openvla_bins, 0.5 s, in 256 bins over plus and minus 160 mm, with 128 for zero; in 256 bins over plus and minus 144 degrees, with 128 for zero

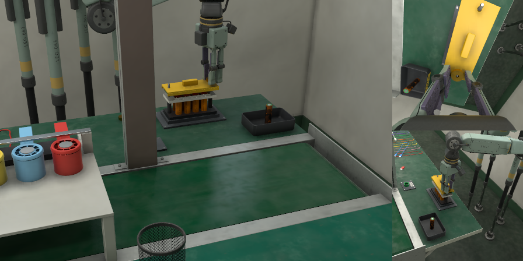R 42 -159 1453, 0 89 45, -59 -36 72, 31. Camera 633, 1 -89 -45

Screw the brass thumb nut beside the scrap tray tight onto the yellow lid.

128 128 128 128 102 115 35
